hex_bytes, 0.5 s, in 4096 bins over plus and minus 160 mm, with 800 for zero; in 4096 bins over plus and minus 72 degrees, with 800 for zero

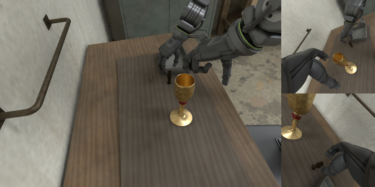R 66 472 559, 0 100 0, -90 0 -44, 33, tips 13 17 105, 20 63 105, 5 62 106, -8 34 56, -18 33 50. L 125 302 320, -1 100 -1, 80 0 -60, 76, tips 12 5 104, 20 -83 106, 5 -83 106, -8 -34 56, -18 -33 50. Camera 1316, -8 74 67, 99 10 0

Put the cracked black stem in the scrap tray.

7FB7EE94E800800800ACB7FE8377F97FB7F08018007E77FC8008007F0800800800800800800800800800106800800800800800800800800800800800800800800800
